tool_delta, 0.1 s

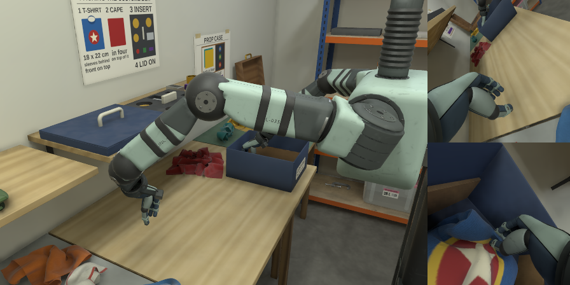R 155 656 1346, -1 100 -1, -88 -1 48, 0, tips 13 35 103, 18 47 105, 3 48 105, -10 43 103. L -175 532 747, -2 100 -9, -23 -9 -97, 30, tips 13 -18 104, 17 -61 106, 4 -61 105, -11 -61 103. Base. Camera 693, 0 39 92, 100 0 0

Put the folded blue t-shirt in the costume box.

R500500500t500504498i499497498m500500499r500506500 L500500500500500500500t500500500i500500500 B500500500
